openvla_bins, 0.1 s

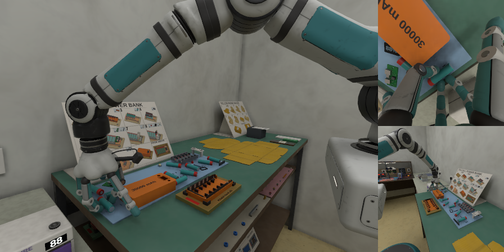R -223 199 486, 3 97 24, -74 18 -65, 21, tips 0 -19 147, 111 -36 131, 11 15 147, -11 15 147, -113 -37 129. Base. Camera 305, 3 -99 -16

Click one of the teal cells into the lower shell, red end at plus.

128 128 128 128 128 128 25 128 127 128 128 128 128 127 127 128 128 129 128 128 128 128 128 128 128
